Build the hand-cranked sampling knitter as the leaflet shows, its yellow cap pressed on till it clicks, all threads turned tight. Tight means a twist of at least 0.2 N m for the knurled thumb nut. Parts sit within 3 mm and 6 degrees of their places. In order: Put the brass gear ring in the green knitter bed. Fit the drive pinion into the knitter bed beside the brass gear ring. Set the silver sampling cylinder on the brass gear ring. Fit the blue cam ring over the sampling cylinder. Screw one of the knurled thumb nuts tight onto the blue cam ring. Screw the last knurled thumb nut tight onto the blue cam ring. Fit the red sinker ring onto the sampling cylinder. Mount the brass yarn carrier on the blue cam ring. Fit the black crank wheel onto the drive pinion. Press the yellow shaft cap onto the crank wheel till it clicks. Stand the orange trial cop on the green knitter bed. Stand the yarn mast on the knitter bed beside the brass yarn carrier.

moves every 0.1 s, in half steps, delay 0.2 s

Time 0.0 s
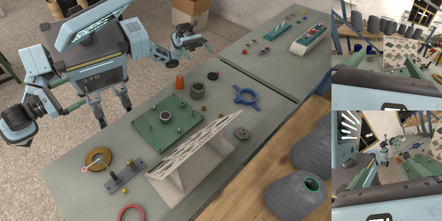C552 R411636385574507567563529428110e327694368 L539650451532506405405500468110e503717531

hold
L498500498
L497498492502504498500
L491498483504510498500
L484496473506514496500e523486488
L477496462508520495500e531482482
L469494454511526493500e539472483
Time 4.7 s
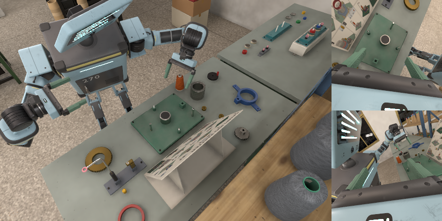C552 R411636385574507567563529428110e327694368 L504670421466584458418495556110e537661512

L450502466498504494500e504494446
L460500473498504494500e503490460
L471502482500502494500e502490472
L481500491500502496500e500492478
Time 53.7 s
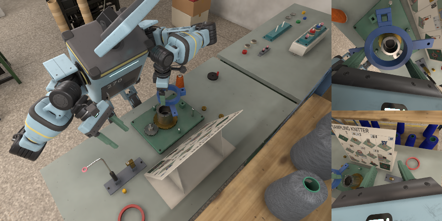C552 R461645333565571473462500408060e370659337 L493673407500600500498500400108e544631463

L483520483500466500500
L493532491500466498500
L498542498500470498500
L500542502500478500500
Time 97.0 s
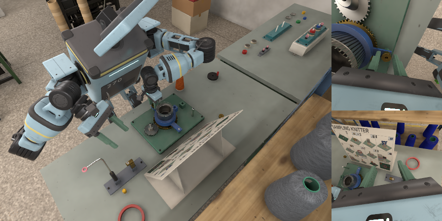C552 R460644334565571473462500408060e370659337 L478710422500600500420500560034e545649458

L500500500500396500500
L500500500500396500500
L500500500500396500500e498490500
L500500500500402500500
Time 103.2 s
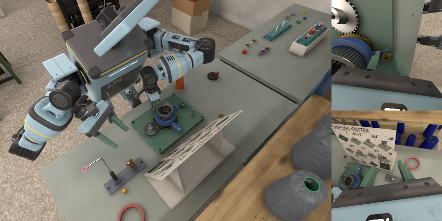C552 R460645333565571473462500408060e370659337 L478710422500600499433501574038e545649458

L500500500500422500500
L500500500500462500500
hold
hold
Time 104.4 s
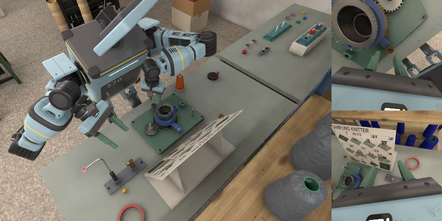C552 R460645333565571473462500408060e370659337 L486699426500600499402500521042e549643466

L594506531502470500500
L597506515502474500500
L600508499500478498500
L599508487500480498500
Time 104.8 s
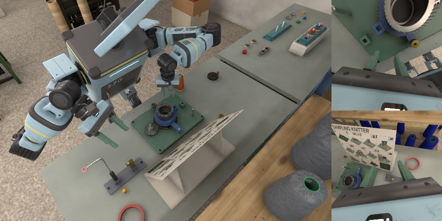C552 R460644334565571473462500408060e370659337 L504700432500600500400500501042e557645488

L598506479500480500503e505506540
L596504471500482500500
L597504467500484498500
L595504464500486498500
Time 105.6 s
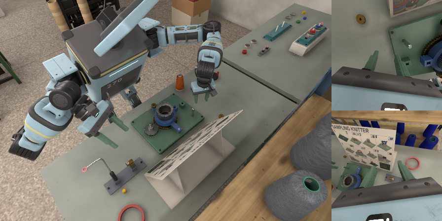C552 R460644334565571473462500408060e370659337 L547702420499600500403500475045e558650495

L589510458498484498504e495500462
L577522465500482498500e495510464
L558532474500480498500e496516470
Re498500500 L529536484500486498500e497516482
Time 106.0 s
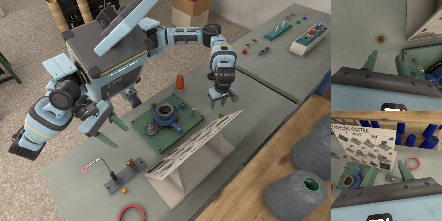C552 R460644334565571473462500408060e370659337 L566705412500600500407500463050e557650488

L509530493498492500500
L500518498
hold
hold
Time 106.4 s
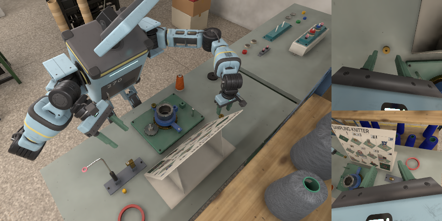C552 R460644334565571473462500408060e370659337 L570711410499600500410499456050e557654486

hold
L500516502500500498500
L500532502
L500542502
L500540502
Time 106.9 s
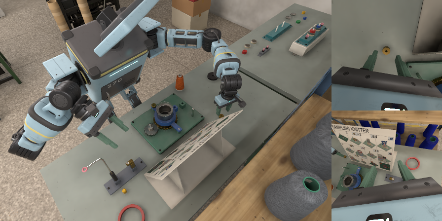C552 R460644334565571473462500408060e370659337 L570714410501600500410500456050e557655486

L500532502
L500522500
hold
hold
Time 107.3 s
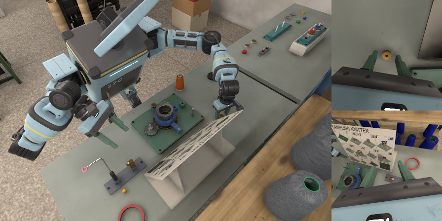C552 R460644334565571473462500408060e370659337 L570722411501600500410500456050e557658486

L500500500500500500460
L500500500500500500460
L500500500500500500460
L500500500500500500473
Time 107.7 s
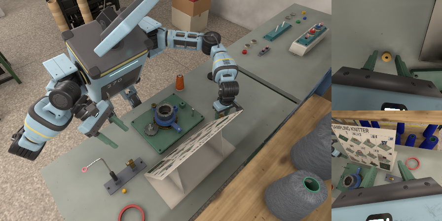C552 R460644334565571473462500408060e370659337 L570722411501600500410500456035e557658486

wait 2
L498498500
L498484500
L500468500
L502462500
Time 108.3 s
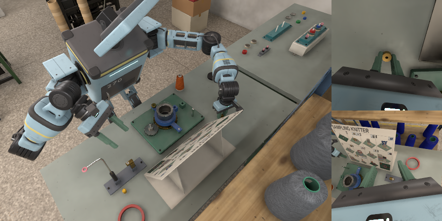C552 R460645333565571473462500408060e370659337 L570721411501600500410500456023e557658486

L500466500
L500480500
hold
hold
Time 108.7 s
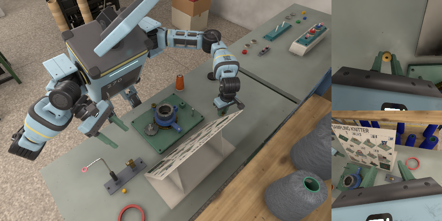C552 R460644334565571473462500408060e370659337 L570715410500600500410500456023e557655486

hold
L500482500500498500500
L494464498500494500500
L465462486500486500500
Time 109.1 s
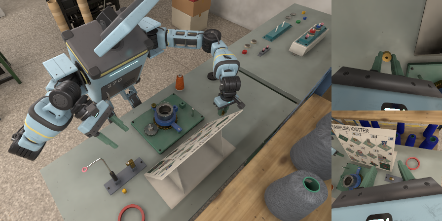C552 R460645333565571473462500408060e370659337 L570713411500600500411500455023e557655486

L432470475502480500500e493480479
L410476468502480500500e490478467
L402482463500480500500
L400486463500480500500
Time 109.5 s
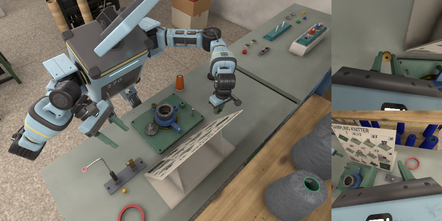C552 R460644334565571473462500408060e370659337 L557706406500600501417501444023e556650482

L400484465500480500500
L400484465500480500500
L400486463500480500500
L400486463500480500500e470482442
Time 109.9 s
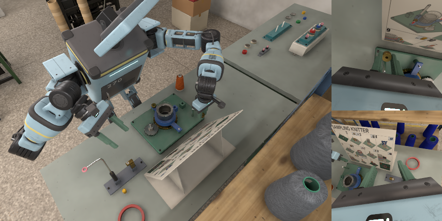C552 R460644334565571473462500408060e370659337 L536703398501600501426501432023e553648472

L402486465500480500500
L408494468500480500500
L420506470500478502500
L451520483498484502500
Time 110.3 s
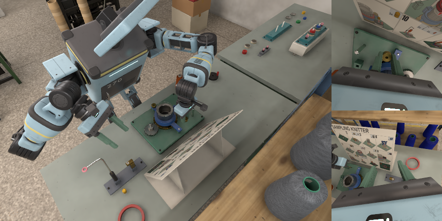C552 R460644333565571473462500408060e370659337 L514701390501600501437501422023e545645459

L484530495498492500500
L502522502500496500500
L502508500
hold
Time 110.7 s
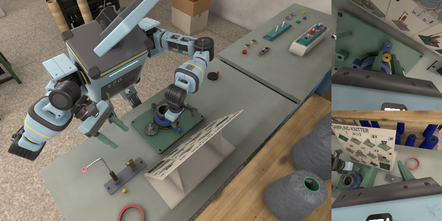C552 R461644334565571473462500408060e370659337 L508705387500600500445500417023e543647455

hold
L513502491
L521506483
L517512485498500500500
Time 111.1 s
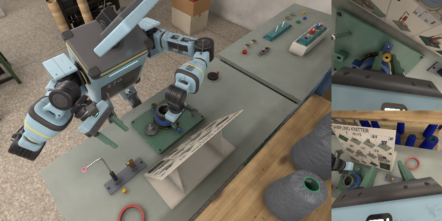C552 R460644334565571473462500408060e370659337 L509705386500600500444500417023e543648455

L507516492
L502516498
L500514500
hold
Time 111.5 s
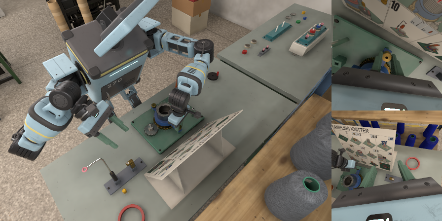C552 R460644334565571473462500408060e370659337 L512709384500600500444500417023e543650454

hold
hold
L500506500500544500500
L500506500500590502500
L500506500500606502500
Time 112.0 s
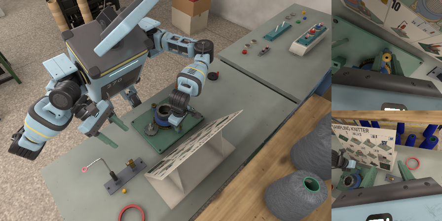C552 R460644334565571473462500408060e370659337 L512709384500600500441500419023e543650454

L500506500500606500500e500500500
L498506500500606502500
L498506500502608502500
L500506500502608502500
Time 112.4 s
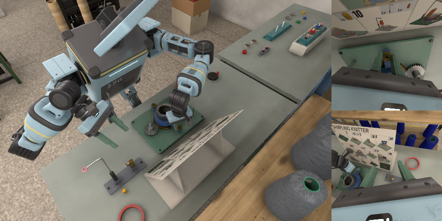C552 R460644334565571473462500408060e370659337 L512709385500600499401500483023e543651454

L500506500500608502500
L500506500500608502500
L498506500500608502500
L498506500500608502500
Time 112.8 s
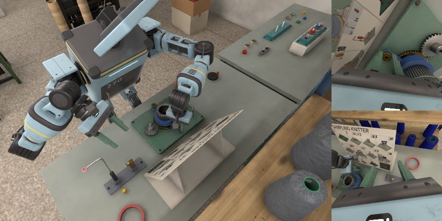C552 R460644334565571473462500408060e370659337 L512709385500600500420501559023e543652454

L498506500502608502500e500504500
L498506500502608502500
L498506500502608502500
L500506500502608502500
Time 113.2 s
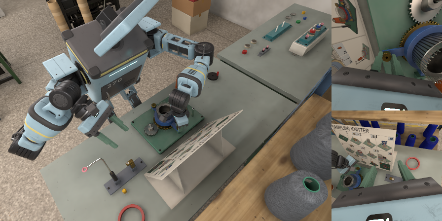C552 R460644334565571473462500408060e370659337 L512709385500600499487501599023e543653454

L498506500502608502500
L498506500502608500500e498500498
L498506500500608500500
L498506500502608502500
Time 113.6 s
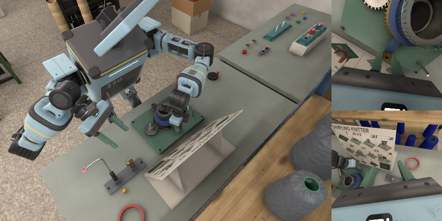C552 R460644334565571473462500408060e370659337 L512709385500600499562500579023e543654454

L498506500502608502500
L498506500500608500500
L498506500500600500500
L498504500502562502500
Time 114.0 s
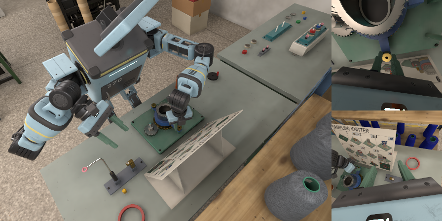C552 R460644334565571473462500408060e370659337 L512709385500600500599500510023e543655454

L498504500500524500500
L498504500500506500500
hold
L498506500500500502511
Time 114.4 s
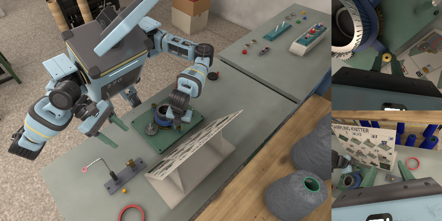C552 R460644334565571473462500408060e370659337 L512709385500600500596499473023e543655454

hold
L500504500
hold
L500498500500494500500
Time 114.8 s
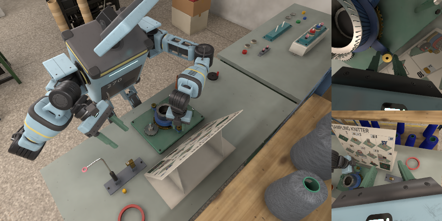C552 R460645333565571473462500408060e370659337 L511710384500600500596500473034e544656454

L500498500500456498500
L500500500500418498500e498490498
L500500500500400500500
L500500500500396500500
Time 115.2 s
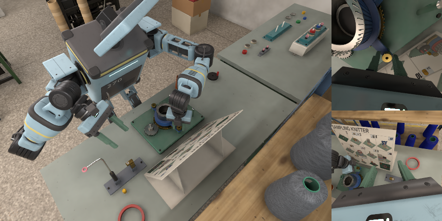C552 R460644334565571473462500408060e370659337 L511710384500600500600500495034e543655454

L500502500500396500500
L500502500500396500500
L500500500500396500500
L500500500500396500500e500492500
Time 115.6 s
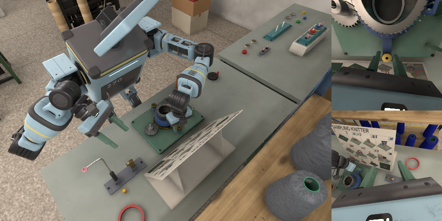C552 R460644334565571473462500408060e370659337 L511710384500600500575500566034e543655454

L500500500500396498500
L500500500500396498500
L500498500500396500500
L500500500500394500500
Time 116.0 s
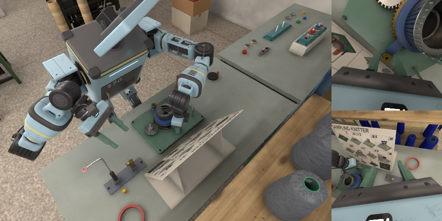C552 R460644334565571473462500408060e370659337 L511710384500600500506500600034e543653454

L500500500500396500500
L500500500500396498500e500490502
L500500500500396498500
L500500500500396500500
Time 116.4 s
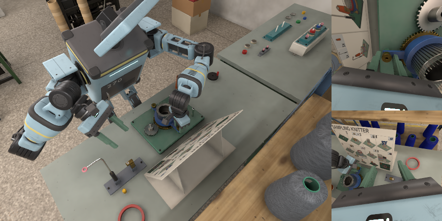C552 R460644334565571473462500408060e370659337 L512710384500600500427500568034e543653454

L500502500500396500500
L500500500500396498500
L500500500500396498500
L500500500500396498500e500488502
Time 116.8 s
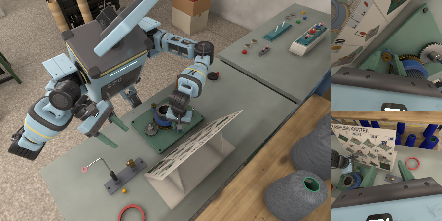C552 R461645334565571473462500408060e370659337 L512710384500600500400500496034e543652454

L500500500500396500500
L500498500500396500500
L500500500500396498500
L500500500500396498500
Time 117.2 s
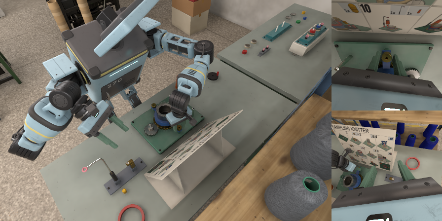C552 R460644334565571473462500408060e370659337 L511710384500600500425500434034e543650454

L500500500500396500500
L500500500500396500500e500490502
L500500500500396498500
L500500500500404498500
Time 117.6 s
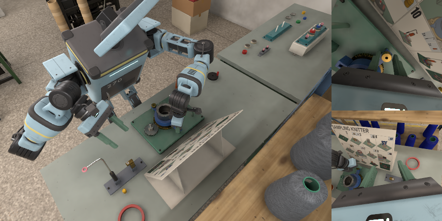C552 R460644333565571473462500408060e370659337 L511710384499600500494500400034e543649454

L500500500500440500500
L500500500500478500500
hold
hold
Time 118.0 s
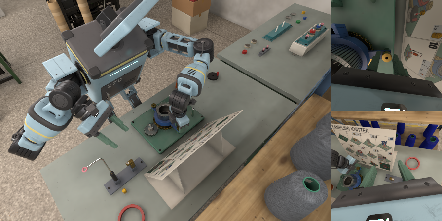C552 R460644334565571473462500408060e370659337 L511710384500600500548500412034e543648454

L500500502500500500466
hold
L500500500
hold
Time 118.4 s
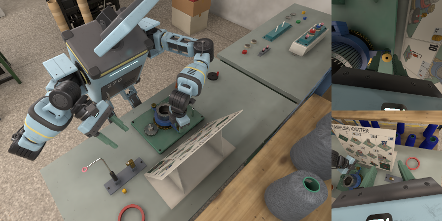C552 R460645333565571473462500408060e370659337 L512710384500600500549500413024e543648454

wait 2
L500500500500508500500
L500500500500544500500
L500500500500582502500
L500500500500600502500
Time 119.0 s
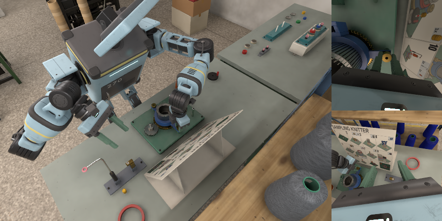C552 R460644334565571473462500408060e370659337 L512710384500600500543500410023e543648454

L500500500500604500500
L500500500500604500500e500502500
L500500500502604502500
L500500500502604502500
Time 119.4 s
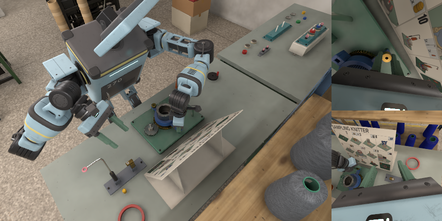C552 R460644333565571473462500408060e370659337 L512710384500600499470500405023e543650454

L500500500500604502500
L500500500500604500500
L500500500500606500500
L498500500500606502500e500500500
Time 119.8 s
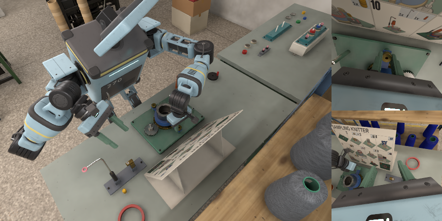C552 R460645334565571473462500408060e370659337 L512710384500600500412500453023e543651454

L500500500502604502500
L500500500502604502500
L500500500500604502500
L498500500500604502500
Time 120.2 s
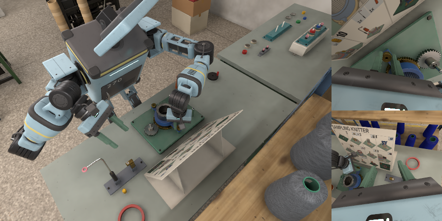C552 R460644334565571473462500408060e369659337 L512710385500600500408500539023e543652454

L498500500502604502500
L498500500502604502500
L498500500502604502500
L500500500502606502500e500498500
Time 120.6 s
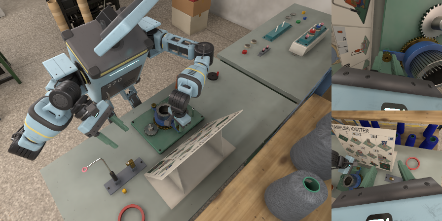C552 R461644334565571473462500408060e370659337 L512710385501600500453501588023e543654454

L500500500502604502500
L498500500502604502500
L498500500502604502500
L498500500502604502500
